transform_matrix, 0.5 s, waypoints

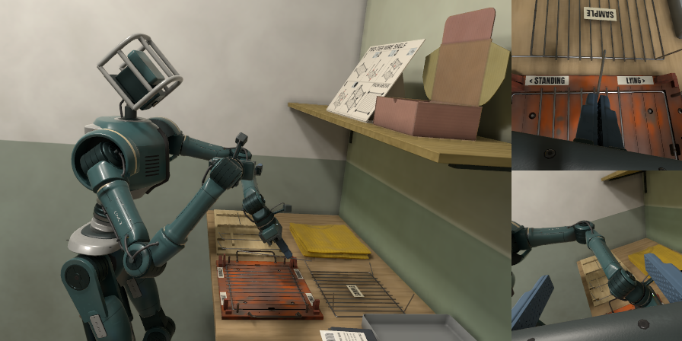R 417 -148 442, -1 100 -9, 100 1 0, 110. L 582 24 121, 62 3 -78, 4 -100 -1, 2. Base. Camera 600 -1332 691, -11 97 -21, 99 13 9
right matrix: 0.003 1.000 -0.015 0.417 0.094 0.014 0.995 -0.148 0.996 -0.005 -0.094 0.442; gripper: 0.110
left matrix: 0.781 0.040 0.623 0.582 0.028 -0.999 0.030 0.024 0.624 -0.006 -0.781 0.121; gripper: 0.002
base: 0.000 0.000 0.000

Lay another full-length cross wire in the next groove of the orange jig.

right matrix: 0.003 1.000 -0.015 0.417 0.094 0.015 0.995 -0.148 0.996 -0.005 -0.094 0.442
left matrix: 0.782 0.004 0.623 0.587 0.001 -1.000 0.005 0.011 0.623 -0.003 -0.782 0.122; gripper: 0.000
